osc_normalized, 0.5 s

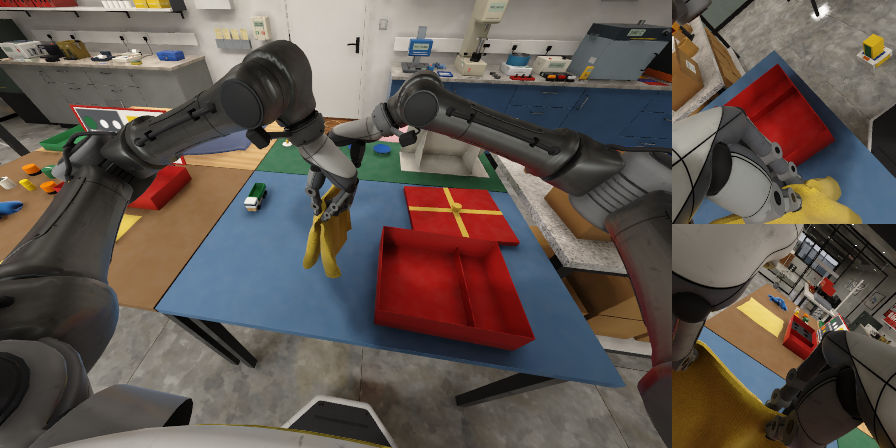R 593 80 322, 1 23 -97, 4 97 23, 2, tips 16 35 135, 26 52 135, 5 55 136, -11 53 132. L 460 84 322, 0 23 -97, 3 97 23, 1, tips 17 -39 135, 27 -54 136, 8 -57 136, -11 -52 131. Base. Head 9 46. Camera 137 12 629, 69 10 -72, 15 -99 0

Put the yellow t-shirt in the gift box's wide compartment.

[-0.024, -0.377, 0.004, 0.135, -0.014, 0.009, 1.00, 0.000, 0.000, 0.000, 0.000, 0.000, 0.000, 0.000, 0.000, 0.000, 0.000, 0.000, 0.000, -0.026, -0.377, 0.005, 0.130, -0.001, -0.012, 1.00, 0.000, 0.000, 0.000, 0.000, 0.000, 0.000, 0.000, 0.000, 0.000, 0.000, 0.000, 0.000, 0.000, 0.000, 0.000, 0.000, 0.000]
